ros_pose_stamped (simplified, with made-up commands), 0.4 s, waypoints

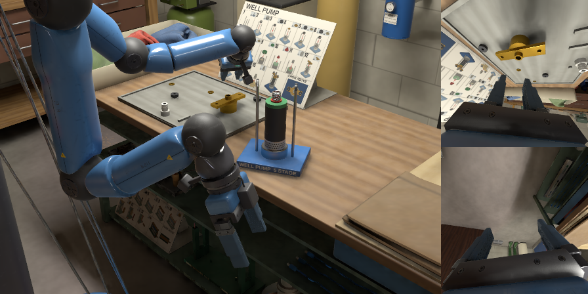R 293 -495 155, 24 -27 -93, 75 66 0, 94. L 672 274 140, 16 64 -75, -97 25 0, 36. Base. Camera -105 -1170 794, 40 78 -49, 89 -46 -2
right_pose: {position: {x: 0.2931, y: -0.4946, z: 0.1552}, orientation: {x: 0.403, y: 0.896, z: -0.076, w: 0.169}}
right_gripper: {position: 0.0940}
left_pose: {position: {x: 0.6721, y: 0.2740, z: 0.1403}, orientation: {x: -0.572, y: 0.739, z: 0.219, w: 0.280}}
left_gripper: {position: 0.0362}
base: {forward: 0.0000, left: 0.0000, turn_left: 0.000}

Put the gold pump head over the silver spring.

right_pose: {position: {x: 0.2931, y: -0.4948, z: 0.1551}, orientation: {x: 0.403, y: 0.896, z: -0.076, w: 0.169}}
left_pose: {position: {x: 0.6744, y: 0.2926, z: 0.1209}, orientation: {x: -0.573, y: 0.737, z: 0.222, w: 0.282}}
